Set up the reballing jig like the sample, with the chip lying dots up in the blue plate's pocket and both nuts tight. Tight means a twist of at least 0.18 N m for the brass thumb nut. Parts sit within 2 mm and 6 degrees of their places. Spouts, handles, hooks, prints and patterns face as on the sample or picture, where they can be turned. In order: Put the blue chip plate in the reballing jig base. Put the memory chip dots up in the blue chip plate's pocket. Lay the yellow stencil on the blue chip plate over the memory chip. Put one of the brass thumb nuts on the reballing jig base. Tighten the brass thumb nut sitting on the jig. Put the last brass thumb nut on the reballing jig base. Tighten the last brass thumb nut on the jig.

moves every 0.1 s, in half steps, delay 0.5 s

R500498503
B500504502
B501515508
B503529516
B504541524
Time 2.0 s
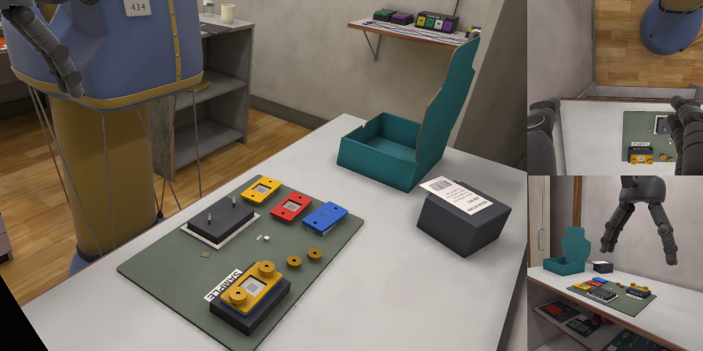C531 R418559387501600500561499579153t500408677i515590678m485590678e321430425

B504551530
R501496504 B504558533
B504560534
B504557532
B504552530
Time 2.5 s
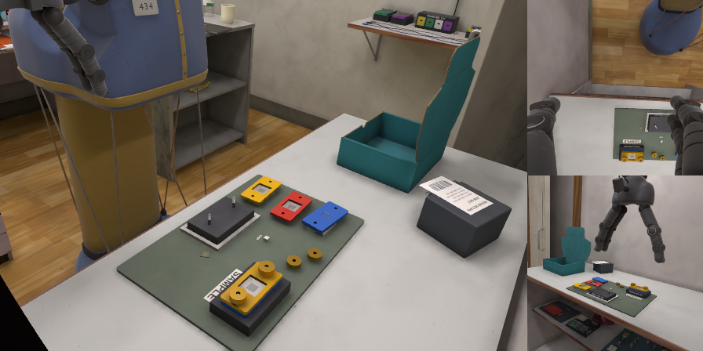C531 R429559394501600501559499581153t500408677i515590678m485590678e329430427

B503542525
B503530517
B502517509
hold
hold
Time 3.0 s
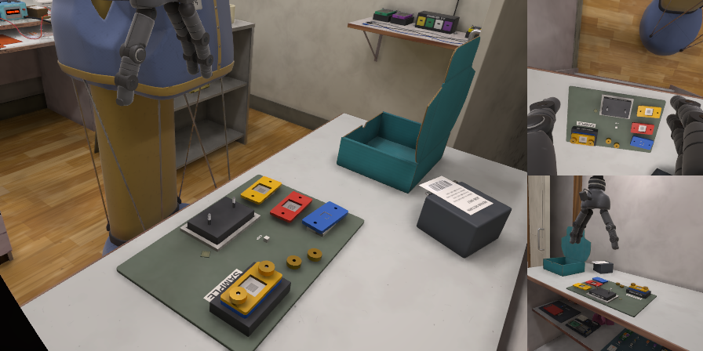C531 R472559424500600500547499588153t500408677i515590678m485590678e370430445

hold
hold
hold
hold
R498498501
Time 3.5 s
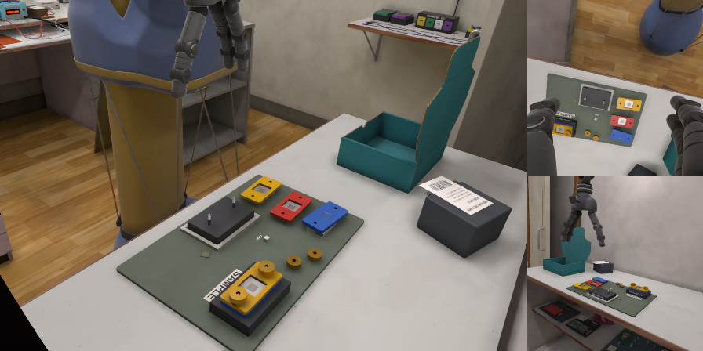C531 R482559432501600501545499590153t500408677i515590678m485590678e379430450

hold
hold
hold
hold
hold
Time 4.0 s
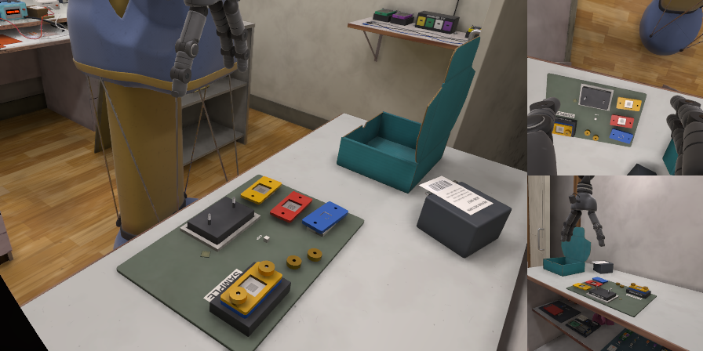C531 R482559432501600500544499590153t500408677i515590678m485590678e380430450

hold
R500498503t500501500i500499500m500499500
R510502499500502500500t500509500i500491500m500491500e502524472
R526506496500506500500t500512500i500488500m500488500e512540450
R548514488500506500500t500511499i500489499m500489499e541530446
R568520481500506500500t500508499i500490499m500490499
R582526479498508501500t500507500i500489500m500489500
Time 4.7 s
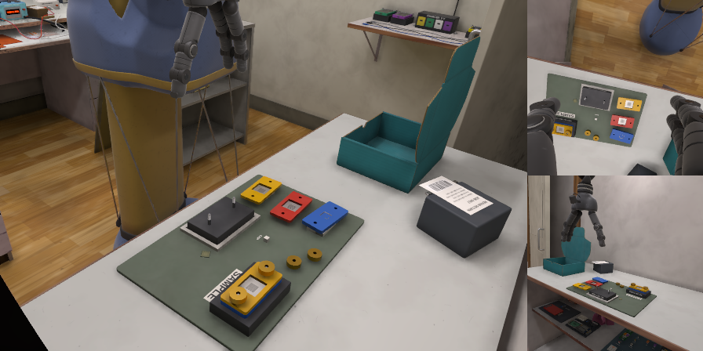C531 R482559432501600501545499590153t500408677i515590678m485590678e380430450

R590530478497508500500t500506500i500488500m500488500
R593534476499508498500t500506500i500495500m500495500
R591538474500508497500t500507500i500495500m500495500
R591544474499508496500t500508500i500496500m500496500
R591548477497510497500t500499500
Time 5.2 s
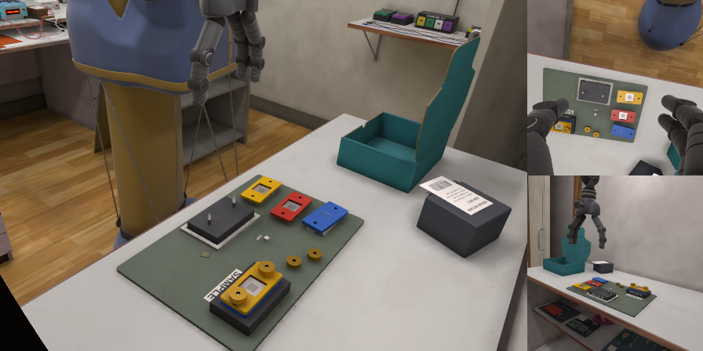C531 R492562429500600501548499588131t500422676i515575678m485575678e389434440

R587552478499510498500t500508501i500489500m500489500
R584558478499508498500t500503500i500499500m500499500
R572568480497508497500t500508500i500496500m500496500
R562576483499508496500t500500499i500504500m500504500
R545576488499508496500e551566459
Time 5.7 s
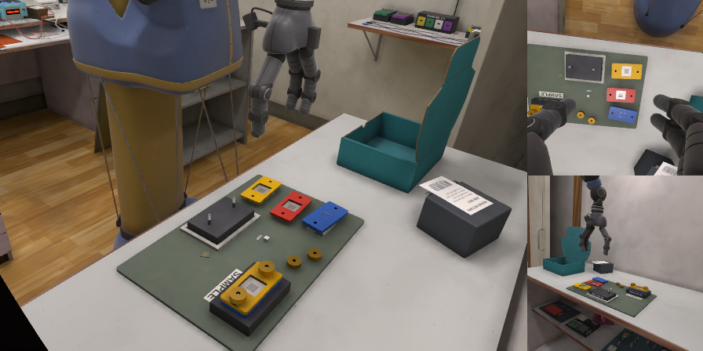C531 R519574421499600501556500583107t500434677i515563678m485563678e424437431

R530572492497508497500e527584445
R514562498499506498500i500502500m500502500e510586444
R504550499499506498500t500499500e506564461
R500534503
R500520506
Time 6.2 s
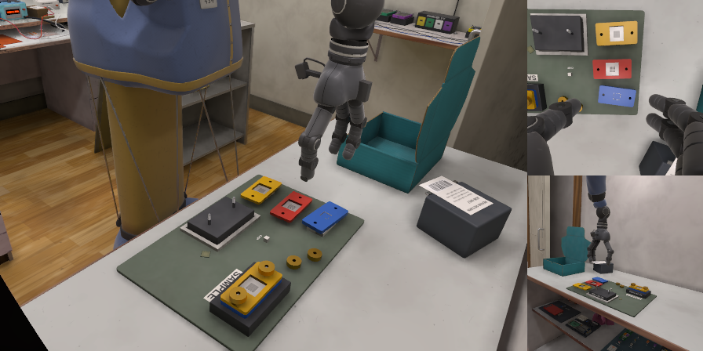C531 R539593416499600501563500578099t500438677i515559678m485559678e447448423

R500508503
hold
hold
hold
hold
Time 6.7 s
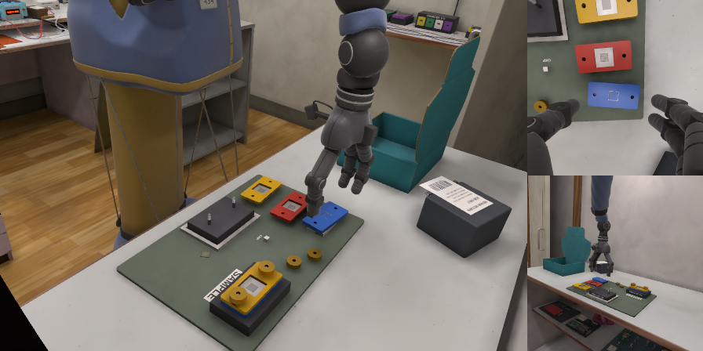C531 R542608415499600500567500575103t500437676i515562678m485562678e450461415

hold
R500496506
R501494507
R500492506
hold
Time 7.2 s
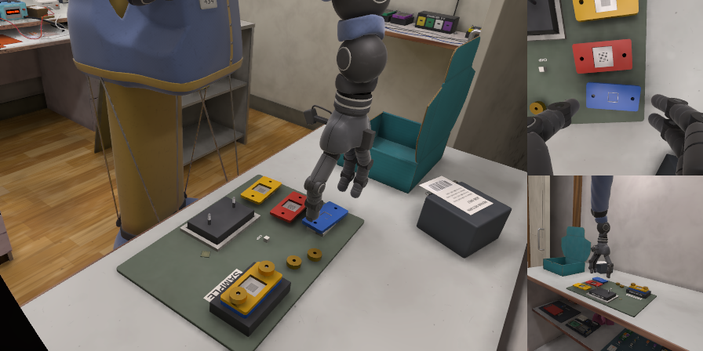C531 R542609414500600500566500575103t500436676i515562678m485562678e450462415

hold
hold
R494504502t500501500i500499500m500499500
R490510501
R490520501500502500500
R493528501
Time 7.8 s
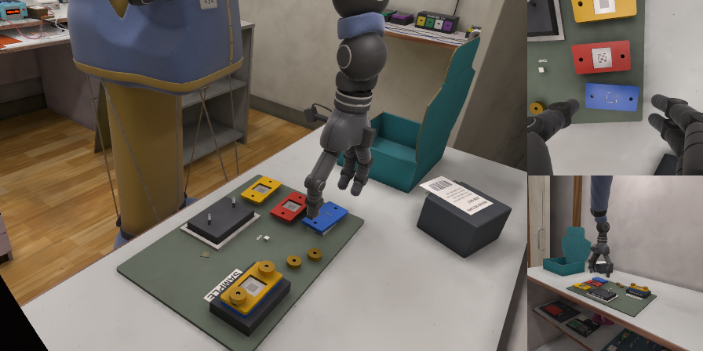C531 R542608415500600500566500575103t500436676i515562678m485562678e450461415

R496530501
R498524501
R500516503
R500510503
R500504503
hold
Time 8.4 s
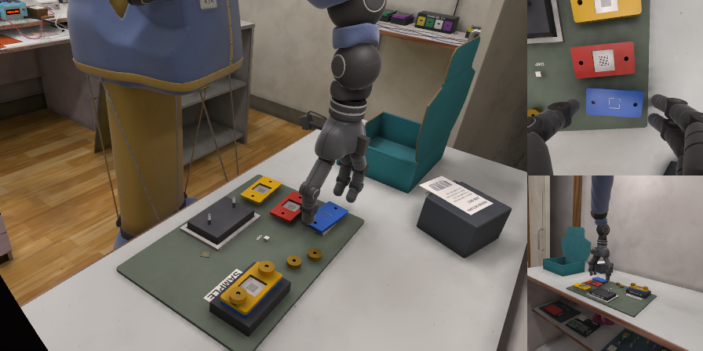C531 R540614415500600500567500574102t500437676i515561678m485561678e451465414

hold
Rt500504500i500496500m500496500
Rt500505500i500495500m500495500
Ri500495500m500495500
Rt500503500i500495500m500501500
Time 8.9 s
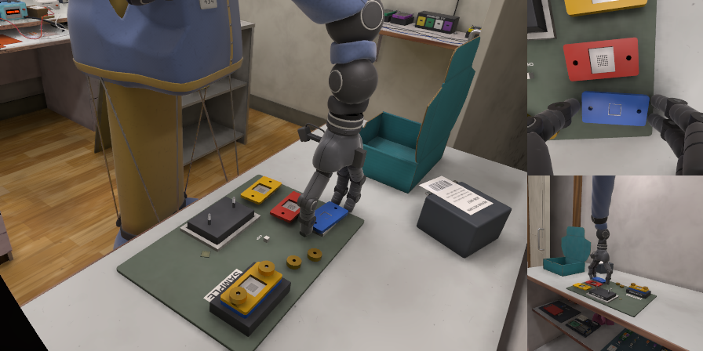C531 R540618415500600500567500574102t500437676i515561678m485561678e452466413

Ri500495500m500502500
Rt500499500i500499500m500498500
Rt500503500i500497500m500494500
Rt500506500i500496500m500493500
R500494503
R497484503t500507500i500494500m500494500
R494470502t500507500i500493500
R483452502500498500500m500494500
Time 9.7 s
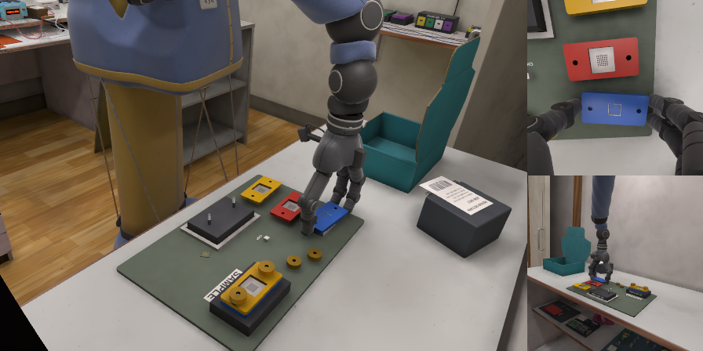C531 R540618415500600500567500574094t500441676i515556678m485558678e452466413

R467440499500496500500
R438448495500496500500
R413462490500496500500
R400478488500496500500
R397490488501496502500
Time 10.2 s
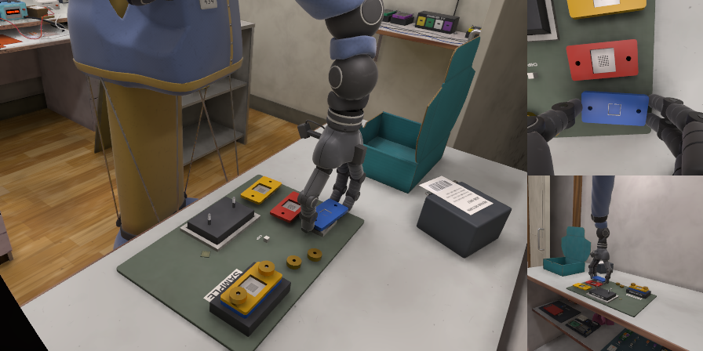C531 R539614415500600500567500574091t500442676i515555678m485555678e448463414

R399496489500496503500
R403498491500496503500
R411500492500494503500
R423502493
R438504495498496501500
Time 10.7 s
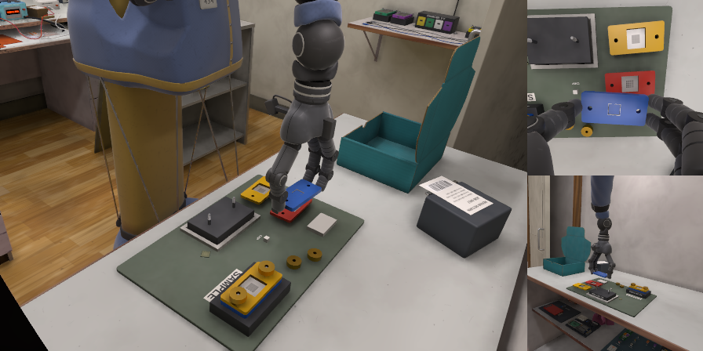C531 R519604412501600500564499577091t500442676i515555678m485555678e421463413

R452508496498496501500
R470512499500496503500
R486510499500496503500
R496504501
hold
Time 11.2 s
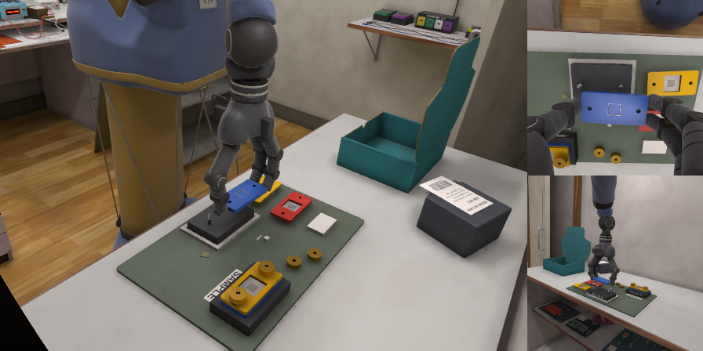C531 R496605409501600500561499580091t500442676i515555678m485555678e397470413

hold
hold
hold
R501500502
R503502503
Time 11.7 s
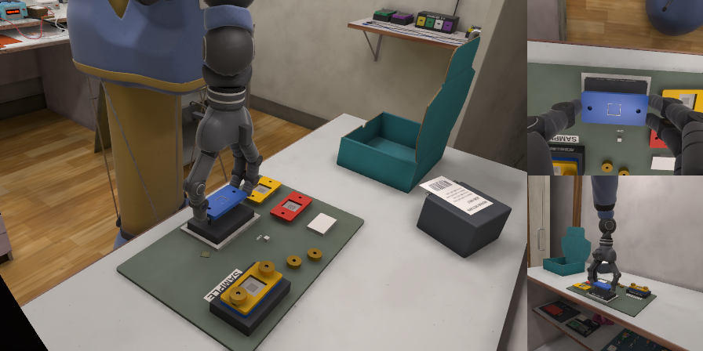C531 R491608408500600500558500582091t500442676i515555678m485555678e394471412

R501504504
R500504503
R500506503
R500506503
R498506504
R500504503
